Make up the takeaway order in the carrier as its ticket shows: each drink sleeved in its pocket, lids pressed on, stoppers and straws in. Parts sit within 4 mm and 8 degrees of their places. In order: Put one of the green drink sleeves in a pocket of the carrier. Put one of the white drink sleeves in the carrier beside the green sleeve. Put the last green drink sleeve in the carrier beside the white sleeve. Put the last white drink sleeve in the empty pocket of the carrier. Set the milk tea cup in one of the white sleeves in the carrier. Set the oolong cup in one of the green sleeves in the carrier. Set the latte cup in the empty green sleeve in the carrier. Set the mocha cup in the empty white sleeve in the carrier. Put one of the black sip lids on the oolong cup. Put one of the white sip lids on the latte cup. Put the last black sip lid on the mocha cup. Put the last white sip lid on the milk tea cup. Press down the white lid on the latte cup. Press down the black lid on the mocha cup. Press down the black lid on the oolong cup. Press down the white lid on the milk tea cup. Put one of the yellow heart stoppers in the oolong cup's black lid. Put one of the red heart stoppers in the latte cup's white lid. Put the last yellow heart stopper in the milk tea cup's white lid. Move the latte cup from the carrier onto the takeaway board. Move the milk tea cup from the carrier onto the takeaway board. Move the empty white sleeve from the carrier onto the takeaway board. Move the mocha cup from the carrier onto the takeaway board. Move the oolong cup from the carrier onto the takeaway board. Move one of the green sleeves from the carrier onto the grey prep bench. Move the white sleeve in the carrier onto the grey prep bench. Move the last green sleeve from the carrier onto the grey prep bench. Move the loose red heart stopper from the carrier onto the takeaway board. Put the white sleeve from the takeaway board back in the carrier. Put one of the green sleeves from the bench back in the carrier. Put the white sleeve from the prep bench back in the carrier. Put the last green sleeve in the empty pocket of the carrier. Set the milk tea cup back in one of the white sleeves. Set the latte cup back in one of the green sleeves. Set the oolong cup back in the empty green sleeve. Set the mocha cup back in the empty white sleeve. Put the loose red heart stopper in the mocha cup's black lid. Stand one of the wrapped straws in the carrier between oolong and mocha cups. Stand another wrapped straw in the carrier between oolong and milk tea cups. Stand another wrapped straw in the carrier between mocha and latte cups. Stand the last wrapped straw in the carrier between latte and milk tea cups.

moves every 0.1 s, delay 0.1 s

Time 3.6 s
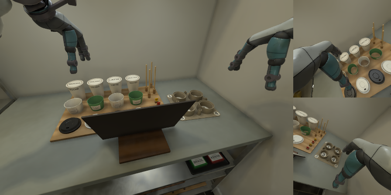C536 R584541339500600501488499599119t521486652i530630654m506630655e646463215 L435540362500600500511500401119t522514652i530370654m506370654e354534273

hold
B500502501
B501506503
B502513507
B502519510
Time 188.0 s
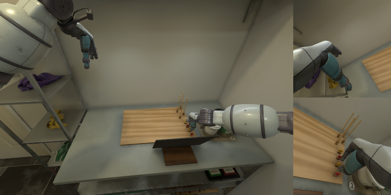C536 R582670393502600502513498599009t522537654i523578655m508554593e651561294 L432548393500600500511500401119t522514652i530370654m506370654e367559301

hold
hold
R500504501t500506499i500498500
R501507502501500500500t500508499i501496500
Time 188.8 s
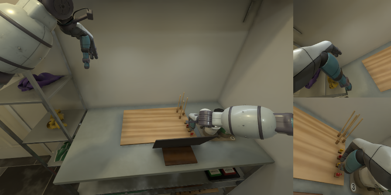C536 R582674394502600503513497599000t522545653i524574655m508554593e650563295 L432548393500600500511500401119t522514652i530370654m506370654e367559301

R500504500t500503500i501496500e499501502
Rt499503500i500496500
Rt499503500i500496500
Rt500504499i500495499m500500499
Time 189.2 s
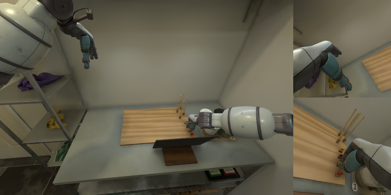C536 R582675393502600503513497599000t521547653i524570655m508554593e650563295 L432548393500600500511500401119t522514652i530370654m506370654e367559301

Rt502516494i503483493m500500497
R500500500t504528487i505472486m500499496
R500495500t504532485i506469484m500500496
R500490500t505531485i506469484m500500496
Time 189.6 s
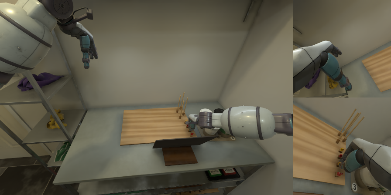C536 R582675393502600503513497599000t521550652i526567654m508554590e650563295 L432548393500600500511500401119t522514652i530370654m506370654e367559301

R500487500m500500496
R501484499m500500496
R506474497t505530486m500500496
R512464494501500500500e514483481
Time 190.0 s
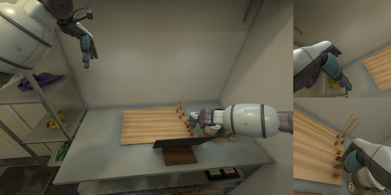C536 R583668393502600503513497599000t521550652i525567654m508554585e652561294 L432548393500600500511500401119t522514652i530370654m506370654e367559301

R523461489m500500496
R533465485
R541472482501501500500
R545477483t506530486m500501498
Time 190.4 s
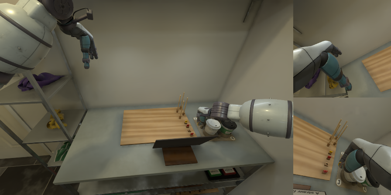C536 R594652388503600505513495599000t521550652i525567654m509554581e660554282 L432548393500600500511500401119t522514652i530370654m506370654e367559301

R548483485501501500500
R549487488501501500500
R551490492501501500500
R552490496502501500500
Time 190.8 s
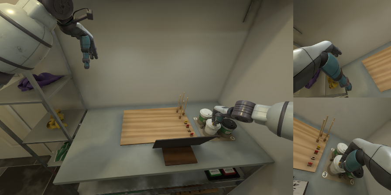C536 R615645382503600507514493599000t521550652i525567654m509555579e668552262 L432548393500600500511500401119t522514652i530370654m506370654e367559301

R553491499
R552492502501501500500
R545496504502502500500
R537502504
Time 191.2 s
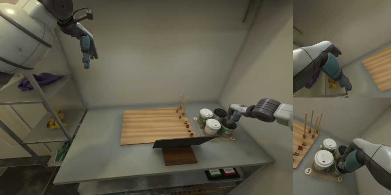C536 R638641382503600509516491598000t521550652i525567654m509555579e671551250 L432548393500600500511500401119t522514652i530370654m506370654e367559301

R524507503
R512509502
R503507501
hold
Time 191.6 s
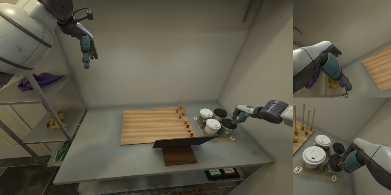C536 R647644383503599510517490598000t521550652i525567654m509555579e671551248 L432548393500600500511500401119t522514652i530370654m506370654e367559301

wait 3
R500500500
hold
Rt507531486
hold
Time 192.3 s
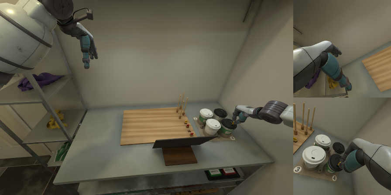C536 R647644383503599510517490598000t521550652i525567654m509555579e671551249 L432548393500600500511500401119t522514652i530370654m506370654e367559301

R501503501500501500500
R501507501
R500508501500501501500
R500506500
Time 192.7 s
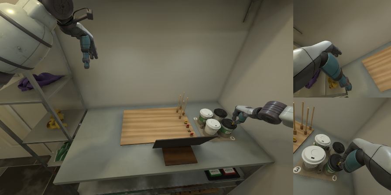C536 R647646383503599510518490598000t521550652i525567654m509555579e671551250 L432548393500600500511500401119t522514652i530370654m506370654e367559301

R500505500
R500505500
R500505500
R500505499
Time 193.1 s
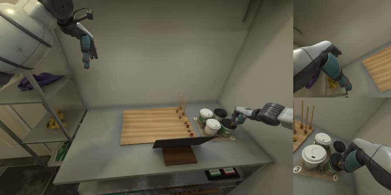C536 R647648384502599510518490598000t521550652i525567654m509555579e671551250 L432548393500600500511500401119t522514652i530370654m506370654e367559301

hold
hold
hold
hold
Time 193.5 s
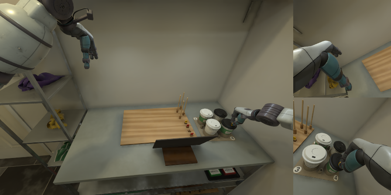C536 R647648384502599510518489598000t521550652i525567654m509555579e671551251 L432548393500600500511500401119t522514652i530370654m506370654e368559301

R501502500
R501500500
R502500500
R502501500
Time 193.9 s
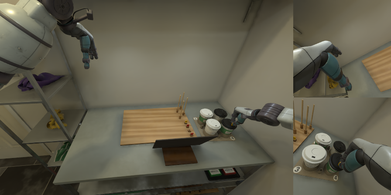C536 R647648384502599510518490598000t521550652i525567654m509555579e671551250 L432548393500600500511500401119t522514652i530370654m506370654e367559301

R502501500
R502501499
R501502500t508531486
R500503500
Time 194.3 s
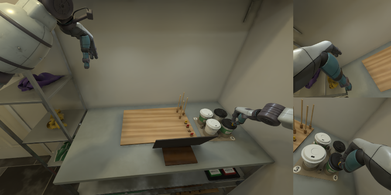C536 R648648383502599510518490598000t521550652i525567654m509555579e671551250 L432548393500600500511500401119t522514652i530370654m506370654e367559301

R500505500
R501506500
R501507500
hold
